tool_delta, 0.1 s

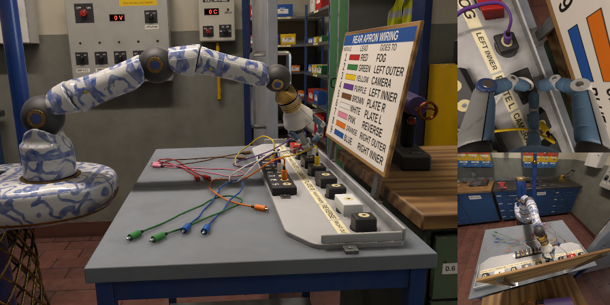R 242 274 1274, 45 82 36, 69 -6 -73, 15, tips 0 -16 133, 13 8 133, -13 8 133. Base. Camera 1203, -1 22 97, 100 3 0

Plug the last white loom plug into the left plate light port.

R500500501500500500490t500505500i495497500m505497500 B500500500
